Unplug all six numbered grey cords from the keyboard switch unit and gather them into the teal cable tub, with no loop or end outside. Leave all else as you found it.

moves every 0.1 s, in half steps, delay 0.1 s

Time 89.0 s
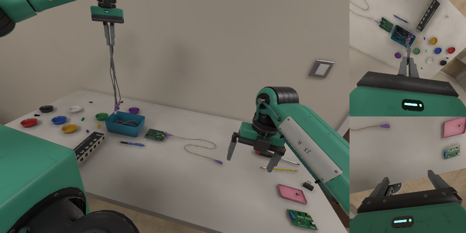C529 R566591346500600499595500469110e582560258 L436529438500600500401500486007e362509393

hold
hold
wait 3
L486544501505502497500e465514508
L470584505514502489500e417532515
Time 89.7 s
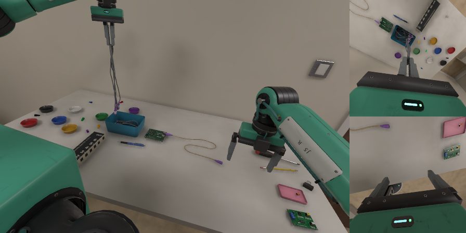C529 R566591346500600499595500469110e582560258 L436529438500600500401500486007e362509393

L438570515527506475500e366542507
L419534513535510465500e342548490
L447530473508512465500e379550491
L496546429473512473500
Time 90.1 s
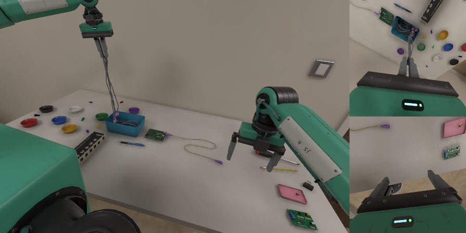C529 R566591346500600499595500469110e582560258 L425543441516597518402518492007e335517392

L538558407451510485500
L555560403441508493500e525542529
L568562404439506496500e545542535
L575562419445504494500e556544536
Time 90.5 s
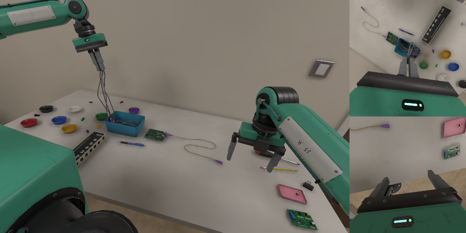C529 R566591346500600499595500469110e582560258 L430554423530595488405529492007e330527395

L587566441458500495500e566544536
L596566463470494495500e573540532
L601566474480488494500e574536528
L600566481485484495500e571536523
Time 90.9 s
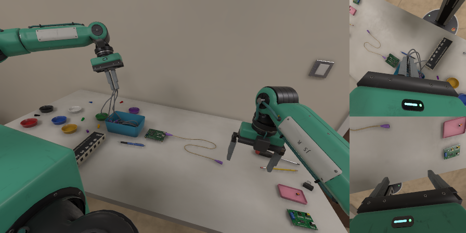C529 R566591346500600499595500469110e582560258 L448568411533585460406528482007e342535403

L595572486486476495500e560538519
L584576499488466494500e544538514
L552564545492456494500e514534509
L518548594495450495500e495528505
